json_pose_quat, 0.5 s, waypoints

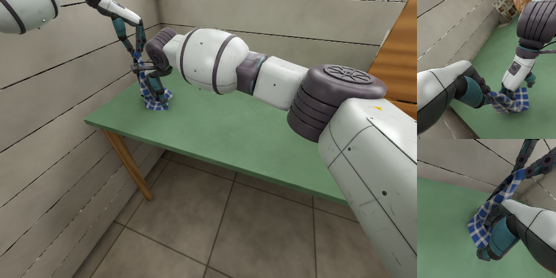R 783 407 49, 0 0 -100, 66 75 0, 70, tips 22 13 153, 30 103 155, 6 103 155. L 835 499 206, 0 0 -100, -70 71 0, 0, tips 21 -47 154, 31 -63 155, 6 -59 154. Base. Camera 252 24 441, 66 21 -72, 30 -95 0
{"right": {"position": [0.783, 0.407, 0.049], "rotation": [0.000, 0.350, 0.937, 0.000], "gripper": 0.070, "thumb": [0.022, 0.013, 0.153], "index": [0.030, 0.103, 0.155], "middle": [0.006, 0.103, 0.155]}, "left": {"position": [0.835, 0.499, 0.206], "rotation": [0.002, 0.380, -0.925, -0.001], "gripper": 0.000, "thumb": [0.021, -0.047, 0.154], "index": [0.031, -0.063, 0.155], "middle": [0.006, -0.059, 0.154]}, "base": [0.000, 0.000, 0.000]}

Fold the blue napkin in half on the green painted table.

{"right": {"position": [0.787, 0.410, 0.015], "rotation": [0.005, 0.348, 0.938, 0.008], "index": [0.030, 0.104, 0.154], "middle": [0.005, 0.103, 0.155]}, "left": {"thumb": [0.023, -0.066, 0.148], "index": [0.029, -0.050, 0.150], "middle": [0.007, -0.056, 0.152]}}
